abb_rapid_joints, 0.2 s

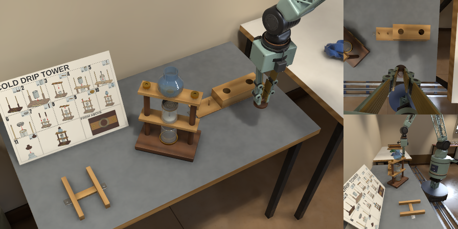R joints 21 25 123 -2 31 15, 591 -216 187, -1 -1 -100, -57 -82 2, 20. Torso joints 27. Base. Camera 300 893 1275, 35 -58 -74, -84 -54 3
MoveAbsJ [20.5,25.2,123.4,-1.8,31.5,15.5], vmax, fine, tool0;
g_MoveTo 20.2;
Set_torso [26.7];
Set_base [0.0,0.0,0.0];

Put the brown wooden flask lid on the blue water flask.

MoveAbsJ [17.3,23.8,119.5,0.1,36.7,17.1], vmax, fine, tool0;
g_MoveTo 0.2;
